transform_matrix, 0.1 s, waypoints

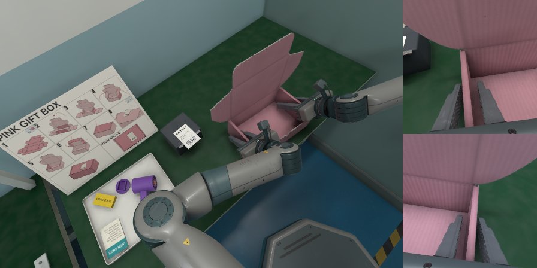R 701 -122 780, 74 12 -66, 16 -99 0, 30. L 660 123 780, 74 11 -66, 15 -99 0, 30. Base. Camera 373 322 1441, 48 -11 -87, -42 -90 -12
right matrix: 0.654 0.157 0.740 0.701 0.106 -0.988 0.116 -0.122 0.749 0.003 -0.663 0.780; gripper: 0.030
left matrix: 0.654 0.145 0.742 0.660 0.097 -0.989 0.108 0.123 0.750 0.001 -0.661 0.780; gripper: 0.030
base: 0.000 0.000 0.000

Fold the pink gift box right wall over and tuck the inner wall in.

right matrix: 0.772 0.161 0.615 0.666 0.117 -0.987 0.112 -0.127 0.625 -0.015 -0.781 0.830
left matrix: 0.764 0.154 0.627 0.625 0.129 -0.988 0.086 0.117 0.633 0.015 -0.774 0.830
